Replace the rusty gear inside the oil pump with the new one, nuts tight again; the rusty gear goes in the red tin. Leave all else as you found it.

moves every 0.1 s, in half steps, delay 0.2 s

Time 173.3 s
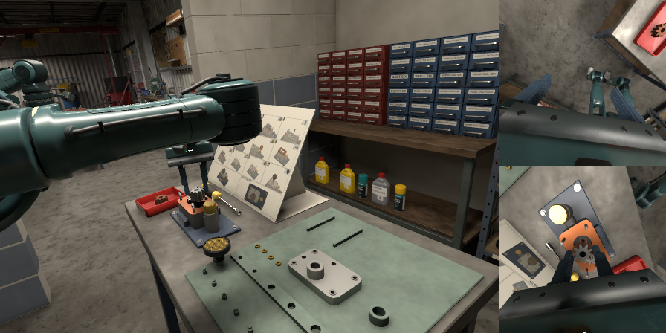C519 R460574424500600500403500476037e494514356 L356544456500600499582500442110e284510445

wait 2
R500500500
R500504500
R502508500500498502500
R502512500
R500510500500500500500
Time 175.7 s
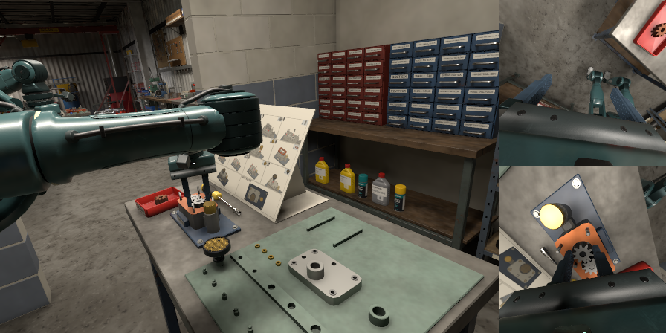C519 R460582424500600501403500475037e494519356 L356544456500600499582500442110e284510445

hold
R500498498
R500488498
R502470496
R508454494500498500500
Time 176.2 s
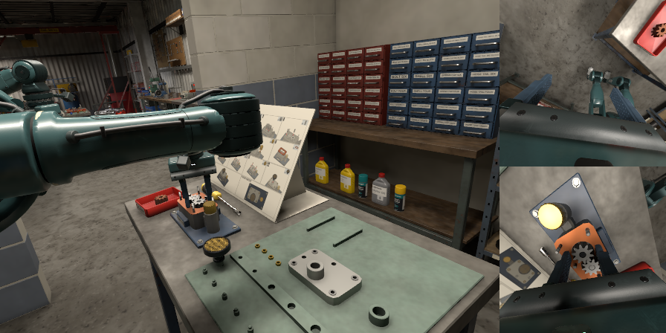C519 R460582424500600501403500475046e494519356 L356544456500600499582500442110e284510445

R524452479500496500540e515470476
R543462459498494500540
R561476441500492500540
R572490428500490502538
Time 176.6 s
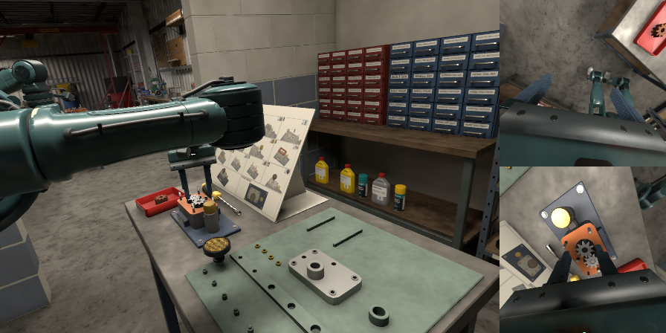C519 R462574422500600501403500474046e495515353 L356544456500600499582500442110e284510445

R578500424500490500500
R580506422498490500500
R580510422498488500500
R580514422500488500500
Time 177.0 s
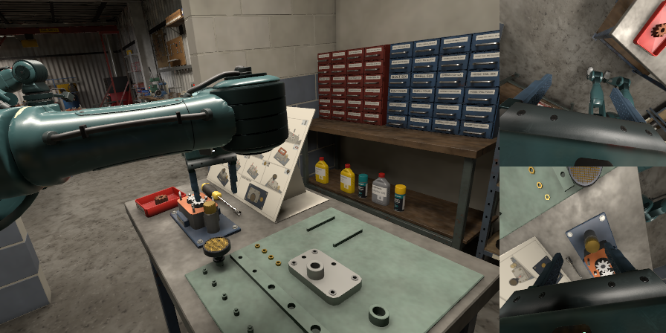C519 R477571408500600501405500468082e501513336 L356544456500600499582500442110e284510445

R578518424500490500500
R580518424500490500500
R580518424500490500500
R580518424500490500500
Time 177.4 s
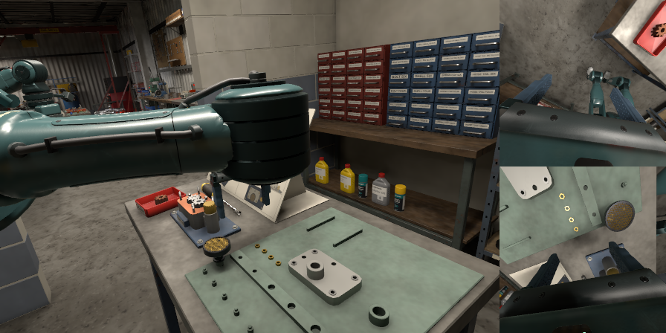C519 R494574391500600501408500460093e503515316 L356544456500600499582500442110e284510445

R580520424500490500500
R580518424500488500500
R574520426500490500500
R567522436500492500500
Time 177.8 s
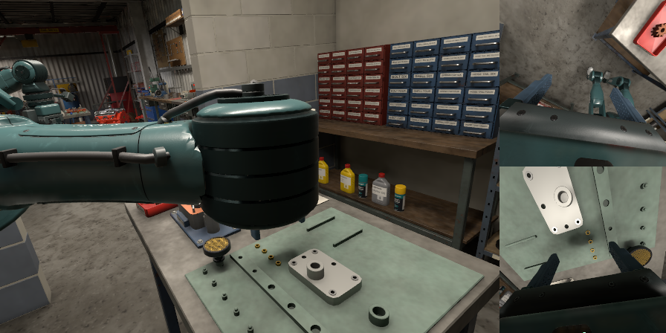C519 R511578375499600501412500453093e501516300 L356544456500600499582500442110e284510445

R549522453500494500500
R529518471498496498500
R514512488
hold
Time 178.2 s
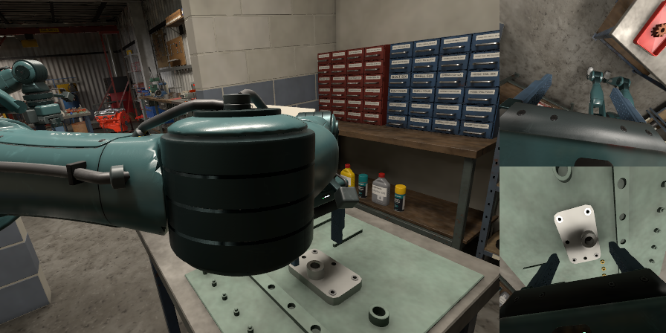C519 R525582362499600501415499448093e499516292 L356544456500600499582500442110e284510445

R500502500500500500500
hold
hold
R500506500
R500516500
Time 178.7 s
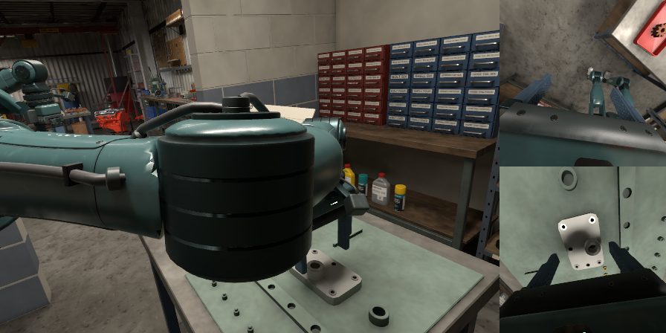C519 R526584361500600500415500447093e499517291 L356544456500600499582500442110e284510445

R498526498
R498532498
R500532500
R500528500e504496506
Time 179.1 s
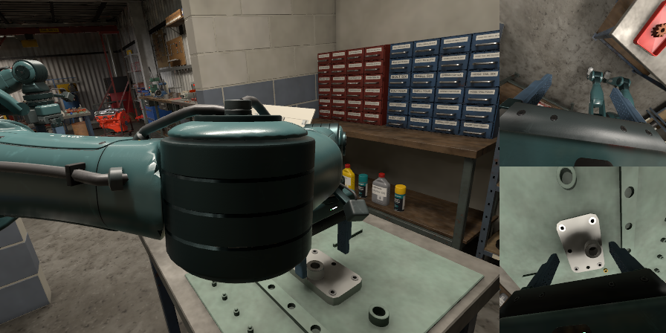C519 R526587360500600500415500447093e499517292 L356544456500600499582500442110e284510445

R500520500e502496506
R500510502
R500506500
R500502500
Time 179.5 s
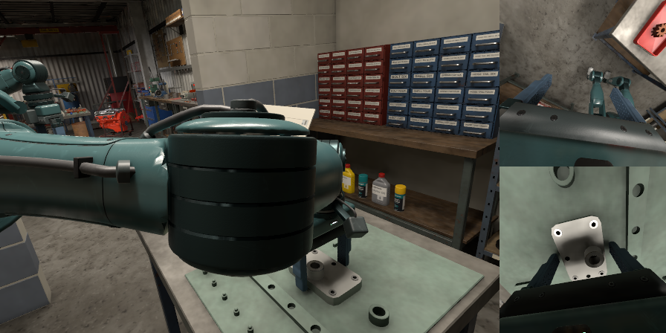C519 R526593360500600500415500447093e499517293 L356544456500600499582500442110e284510445

hold
R500500500500500500460
R500500500500500500460
R500500500500500500460
